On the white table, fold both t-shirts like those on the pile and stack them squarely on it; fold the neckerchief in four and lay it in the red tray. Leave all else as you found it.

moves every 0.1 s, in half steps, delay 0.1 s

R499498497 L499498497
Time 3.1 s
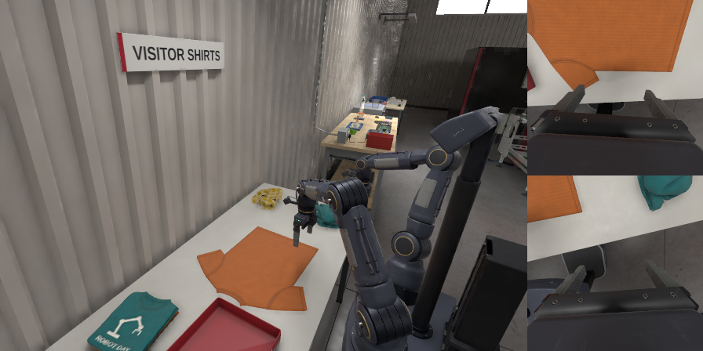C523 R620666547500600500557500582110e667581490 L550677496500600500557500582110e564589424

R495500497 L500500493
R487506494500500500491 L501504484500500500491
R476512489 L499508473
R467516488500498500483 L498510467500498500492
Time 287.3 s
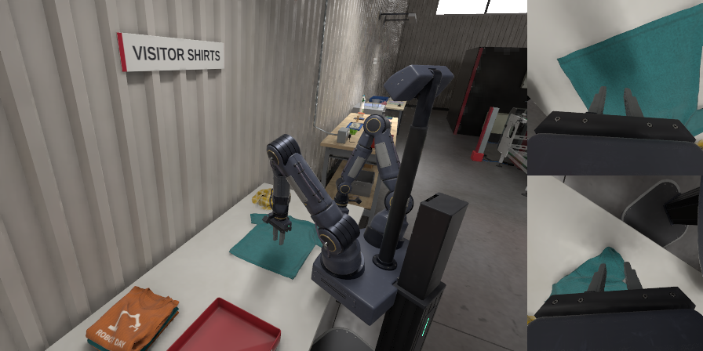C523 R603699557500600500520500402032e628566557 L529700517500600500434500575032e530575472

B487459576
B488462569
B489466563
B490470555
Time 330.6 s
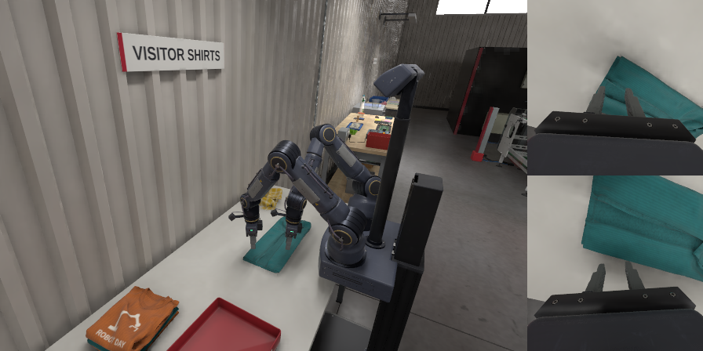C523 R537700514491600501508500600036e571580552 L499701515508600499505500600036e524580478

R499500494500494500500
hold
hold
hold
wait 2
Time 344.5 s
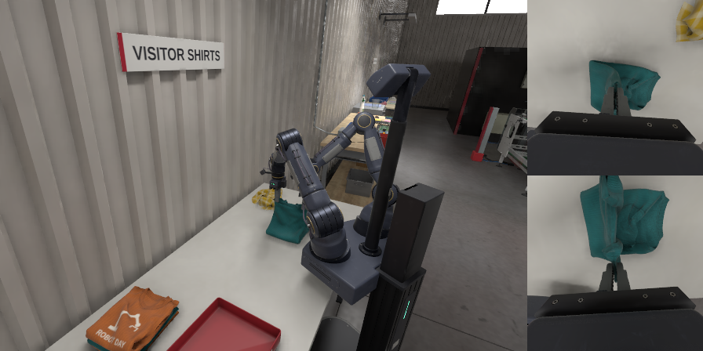C523 R561682570491600498546506588006e622570578 L528682588503600492546506589004e532581527

R514512514492500504500 L513512516492500504500
R517516518491500506500 L514516519491500506500
R519520522488500507500 L517520521488500507500
R519524522486500507500 L516524523487500508500
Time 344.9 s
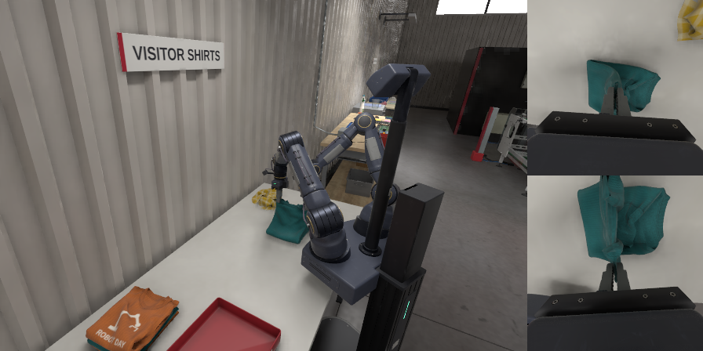C523 R564685574488599492546513588006e626572583 L531685592500599486546513588004e536587535

R517526521487500508500 L516526523487500508500
R516524520488500507500 L516526520488500507500
R514526519488500507500 L514526519487500506500
R513528516488500507500 L512528518488500507500
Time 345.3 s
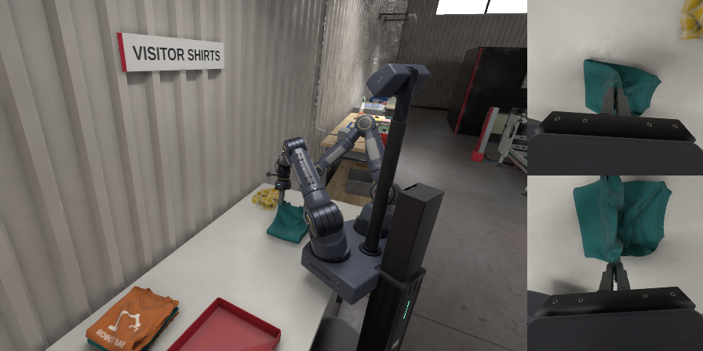C523 R567691579483597483545523586006e631577591 L534691597495597476545523586004e541596544

R513528516488500507500 L511528517488500507500
R512528515488500507500 L510528514489500505500
R510530514489500505500 L510530514489500505500
R510532514489500505500 L510532514491500506500
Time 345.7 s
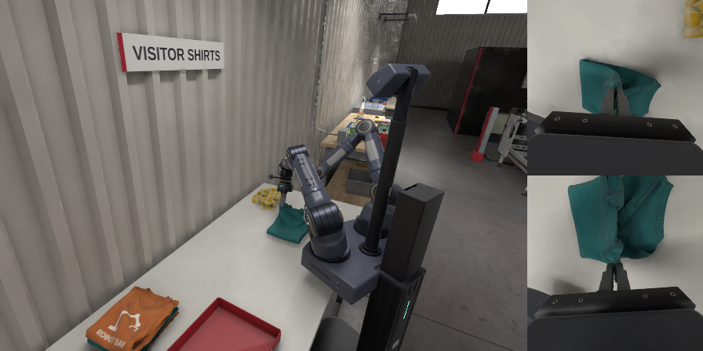C523 R570697582479594474544533584006e635585599 L536697601492594468543533584004e546607550

R508532513489500505500 L508532513491500506500
R508532513491500506500 L507532512491500506500
R508532510492500504500 L507534512492502504500
R504528508492500504500 L504530508492502504500
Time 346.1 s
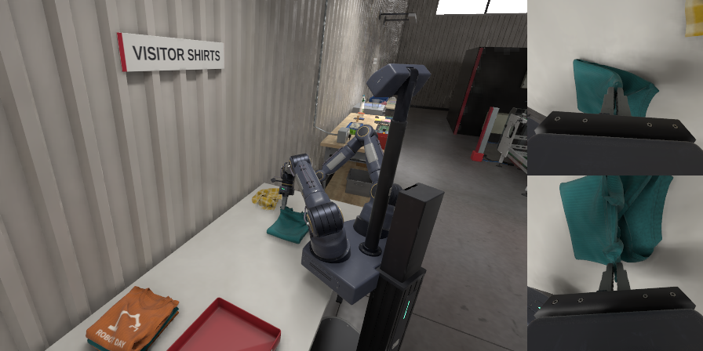C523 R572705586475591468542540581006e639593606 L538704604488591461542540581004e550620555

R503524507493500503500 L501524506492500504500
R502518504496500502500 L501518503
R502514501496500502500 L502514501496500502500
L501506498
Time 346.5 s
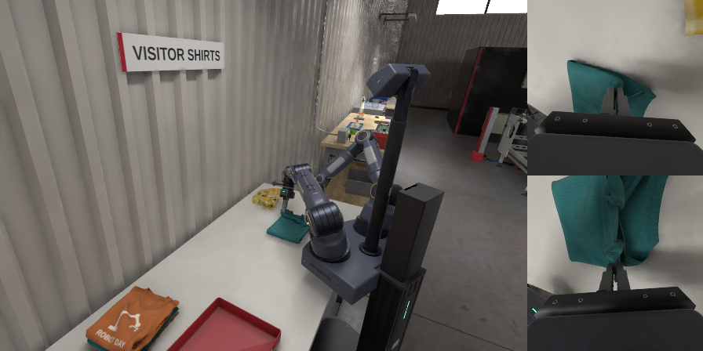C523 R572710588473589464541545579006e640599609 L539709606486589457541545579004e553630557

hold
hold
hold
hold
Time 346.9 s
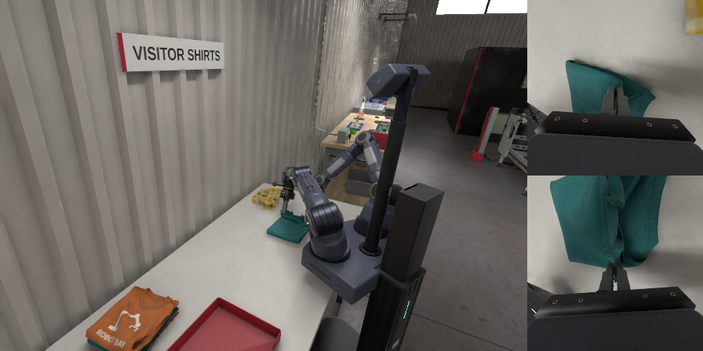C523 R572710588473589463541545579006e641600609 L539710606485589456541546579004e553631558

hold
L498498496
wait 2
L499498494
hold
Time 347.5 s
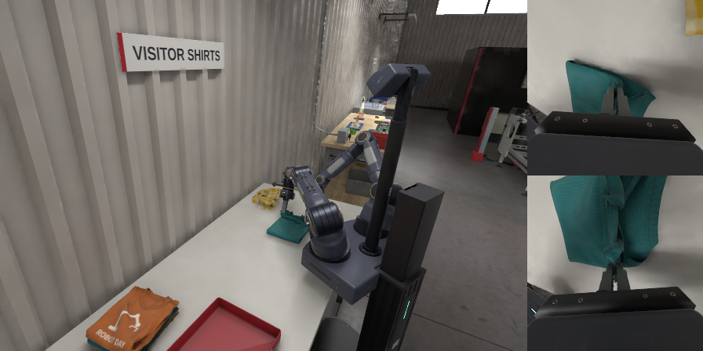C523 R572710588473589463541545579006e641600609 L539710606485589456541546579004e553631557

hold
hold
L499498497
hold
hold
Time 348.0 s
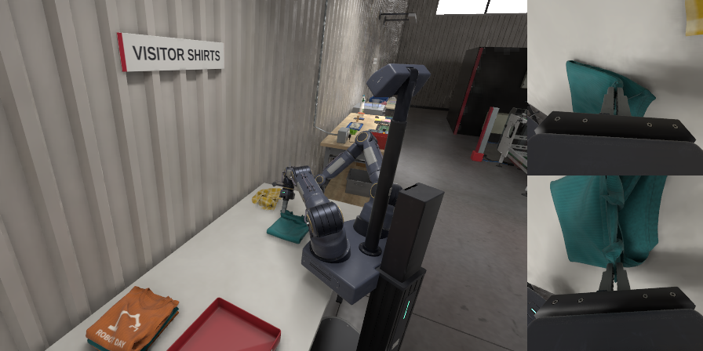C523 R572710588473589463541545579006e641600609 L539710606485589456541546579004e553631557

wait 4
R501502498 L501500498
R502506501 L503504499
R502510504 L502508501
R501512506 L502512504
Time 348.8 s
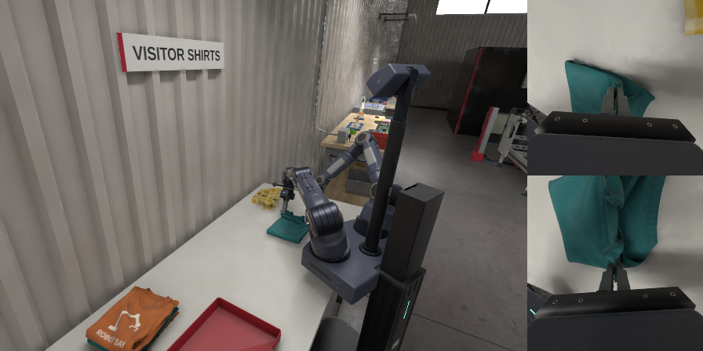C523 R572712588473589463541546579006e641601610 L539711606485589456541546579004e553633558

R503512507497500501500 L504514505
R504512505497500501508 L505512503499500502510
R504510505500500500500 L503508502500500500503
R501504503504500498510 L502504501503500499510
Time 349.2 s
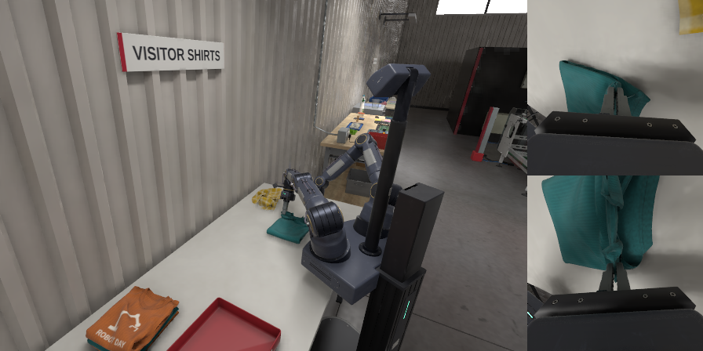C523 R573714590473588462541546579006e641604611 L540714608485589456541546579012e555642558

R500500500507500497509 L501500498507500497500
R500498500508500496518 L502498497508500496510
R502498501509500497500 L501496498509500494500
R502498501511500495500 L501498498511500495500
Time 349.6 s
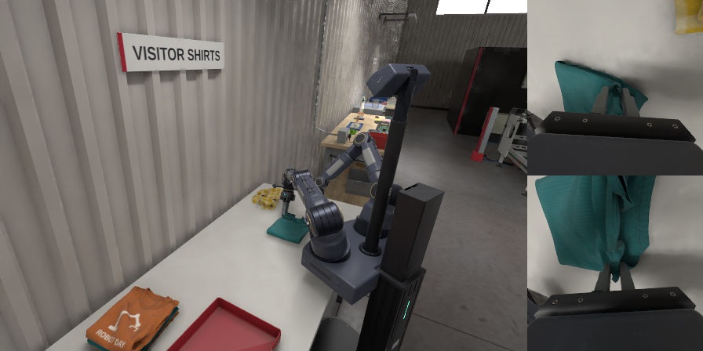C523 R573715591475591467542541581015e638601610 L540714609487591460542541581024e553635558

R503498499509500494500 L502498501511500495500
R502498504511500495500 L503498502511500495500
R505500511511500495500 L506500509511500495500
R509500516512500493500 L509498516512500493500
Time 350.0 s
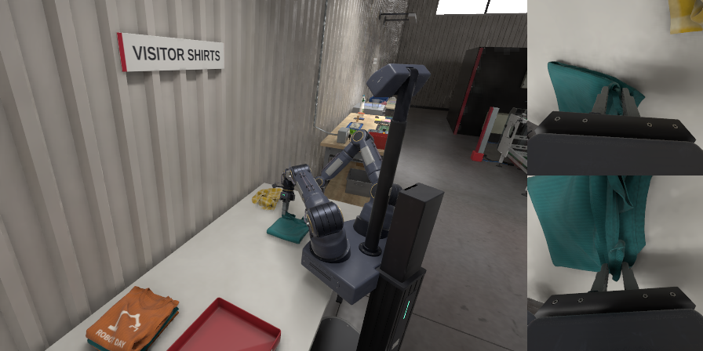C523 R574715592478594473543534584024e634597607 L541714610491594467544533584024e551628557

R512502518512500493500 L511500519512500493500
R511502519512500493500 L509500518512500493500
R511502519512500493500 L511502519513500494500
R509500518513500494500 L511502517512498493500
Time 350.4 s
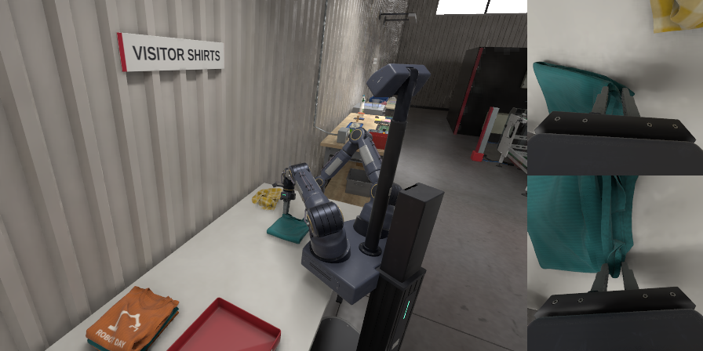C523 R577715597483597481545524586024e630593604 L543715615495597476545524586024e550627557

R507498512511500495500 L508500510511500495500
R506496506511500495500 L504498505511500495500
R503490502508500496500 L503488502508500496500
R499482497507500497500 L501480498
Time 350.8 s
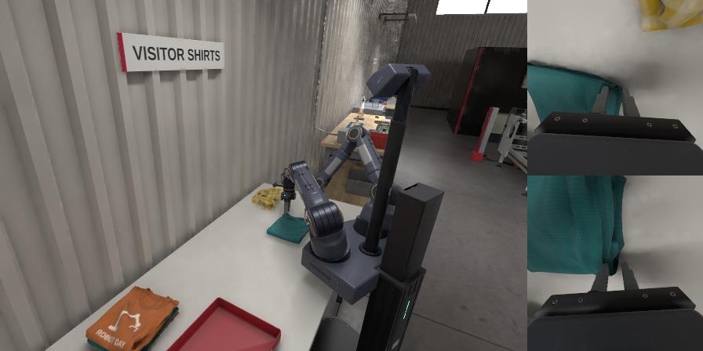C523 R578715599486598488545517587024e626590601 L544714617499598482545516588024e548624556

R499476497 L502476497504500498500
R499476497504500498511 L502476494506500499510
R499482497 L502482494
R499490494501500498520 L500488493500500500519
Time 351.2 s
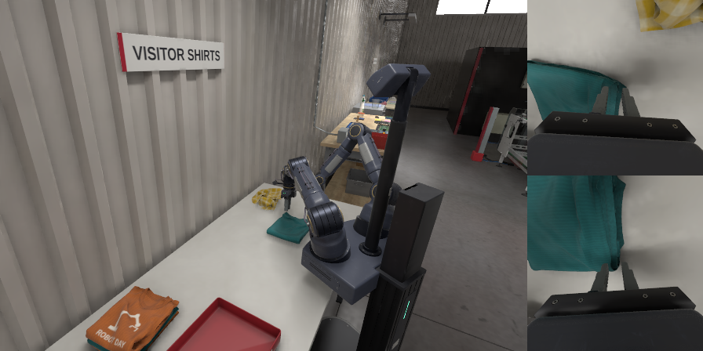C523 R578710599488599491546514588024e626586598 L545710616500599485546514588024e547618554

R497494493 L498492492
R495494489500500500527 L498494489500500500519
R493496486 L496496485
R493496486 L494498484
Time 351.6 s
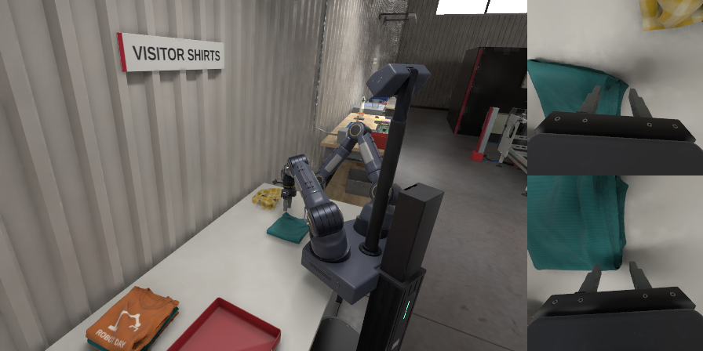C523 R577709597488599491546514588052e626585597 L544709615500599485546514588051e547615553

R493498486 L494498484
R494498487500500500508 L494498487501500498508
R495498489 L496498488
R496498492 L498498492500500500500
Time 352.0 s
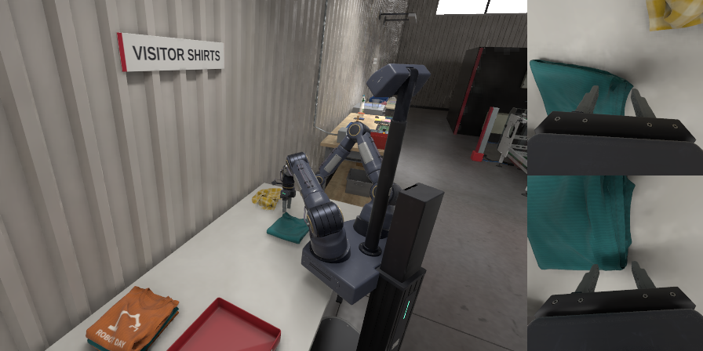C523 R575709595488599491546514588060e624585596 L543709612500599485546513588059e545613552

L501498496
hold
L499498497
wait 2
R499502497 L499500497
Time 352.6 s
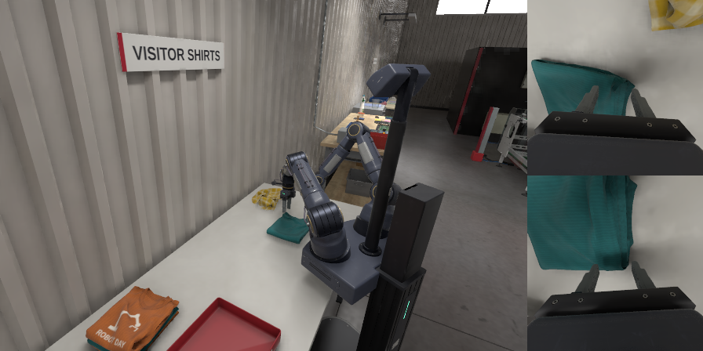C523 R575709594488599491546514588060e624585596 L543709612500599485546514588059e545612552

R499506497 L499504497
R499508497 L499510497
R501512498 L499512497
R501514498 L499514497
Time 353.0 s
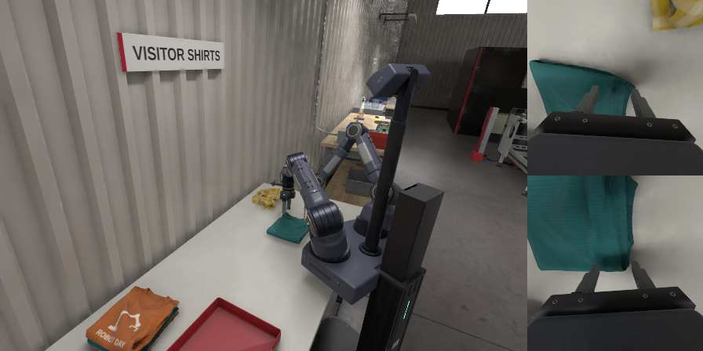C523 R575711594488599491546514588060e622586596 L543711612500599485546514588059e545614552

R499516497 L498516499
R499518497 L498518499
R500518500 L498518499
R500518500502500501500 L499518497
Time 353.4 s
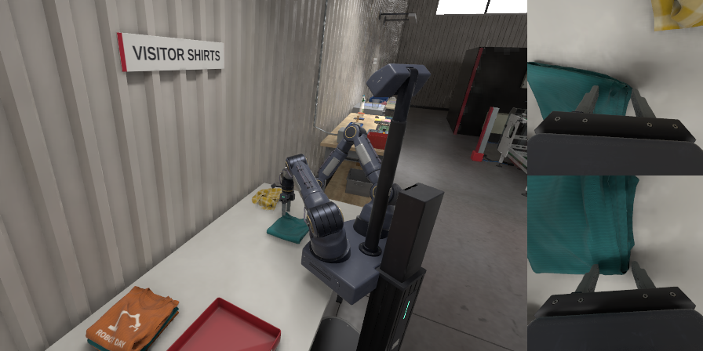C523 R575715594488599491546514588060e620588598 L543715612500599485546514588059e545617553

R499518497 L499518497
R499516497 L498516496
R499514497 L497514498
R499510497 L498510499
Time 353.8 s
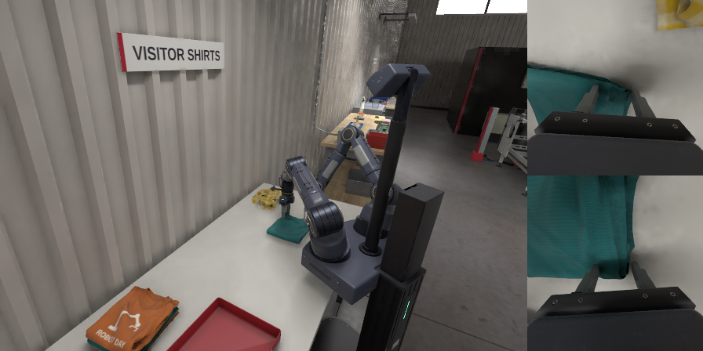C523 R575719595487599491546514588060e617591598 L542719612500599485546514588059e545619554

R499506497 L501506498
L501502498
hold
hold
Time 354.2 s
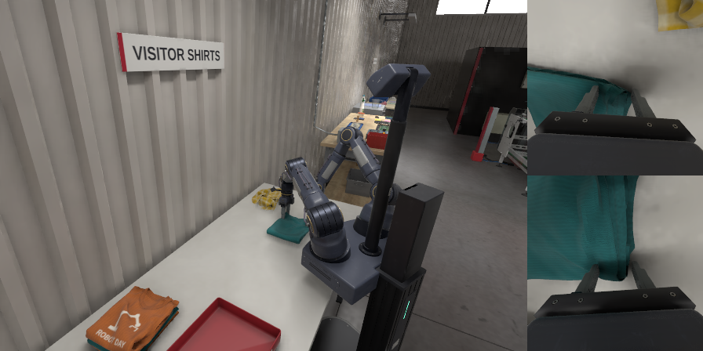C523 R575720594487599491546514588060e617591599 L542720612500599485546514588059e545620554

hold
R501500498 L499500497
R501502498 L501502496
R499502497 L501504496
R499502497 L499504497
R499502497 L499504497
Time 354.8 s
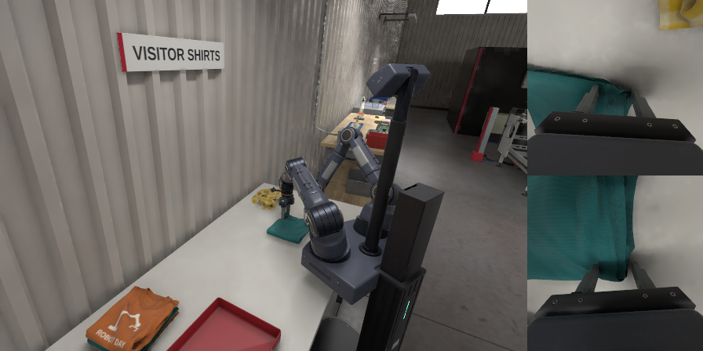C523 R575720594487599491546514588060e616592599 L542721612500599485546514588059e545621554

R499504497 L501504496
R499504497 L501504496
R499504497 L499506497
L499506497
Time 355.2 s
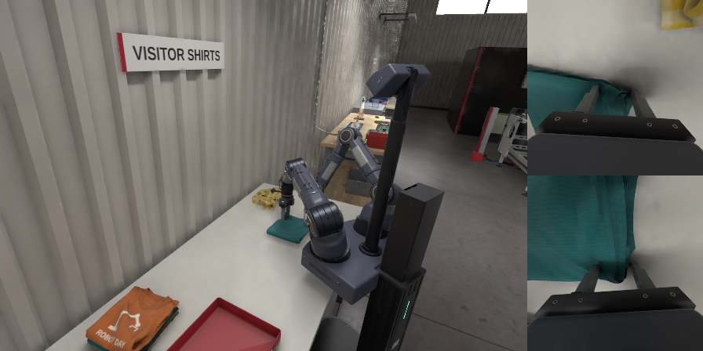C523 R575721594487599491546514588060e616593599 L542722612500599485546514588059e545621554

R499502497
R499502497500500500495 L501506496500500500495
R498502496 L499504494
R497500493500500500489 L498504492499500502490
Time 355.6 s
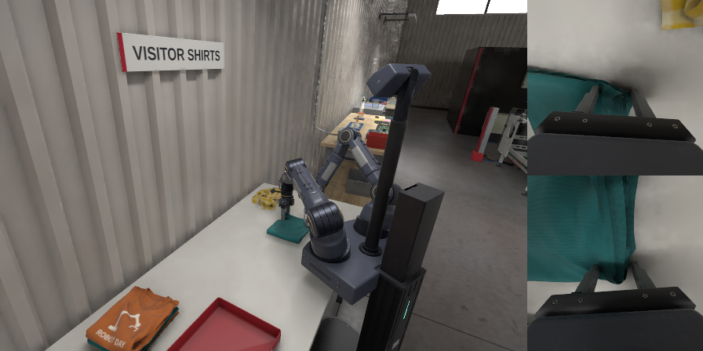C523 R575722594487599491546514588060e615593599 L542722612500599485546513588059e545621554

R496500492 L497504491
R497500491500500500485 L495504489499500502490
R497500493 L497502491500500500493
R499500494500500500494 L497502491500500500490
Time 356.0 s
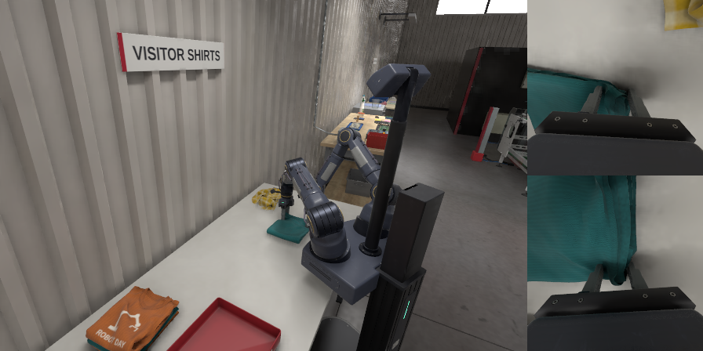C523 R574722593487599491546514588044e614593598 L542722611500599485545514588043e544620554

R497500493 L498502492
R497502493500500500494 L498504492500500500494
R498502492 L497504491
R498502492501500498494 L497502491500500500494
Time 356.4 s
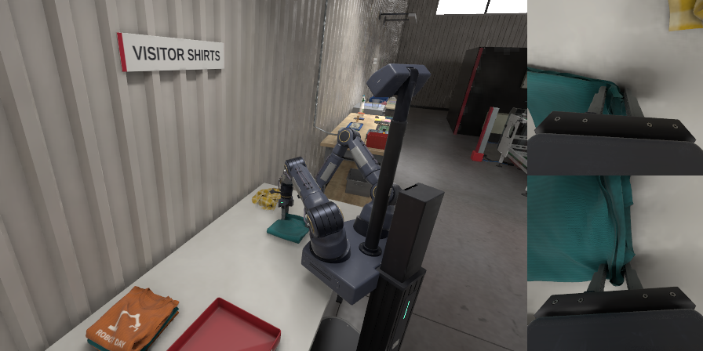C523 R573722592487599491546514588032e614593598 L541722609500599485545514588032e544619554

R498502492 L497504491
R497502493500500500494 L498504492500502500494
R498502492 L498502492
R500502493501500498494 L498504492500500500494
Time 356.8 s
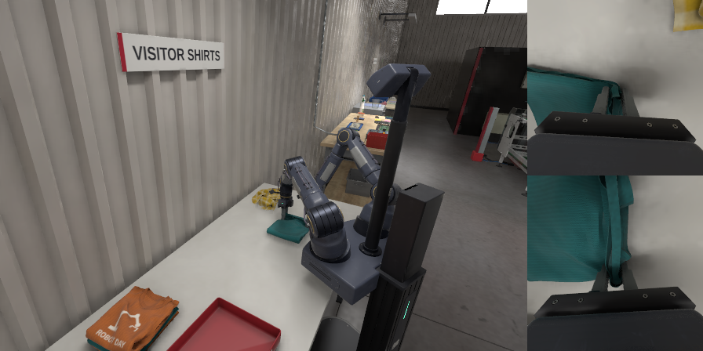C523 R573722591487599491546514588022e613593597 L541722608500599484546514588022e543618553

R498502492 L497504491
R497504491500500500491 L498504489501500498491
R494504487500500500491 L496504485500500500491
R497504486500500500494 L494504487500500500494
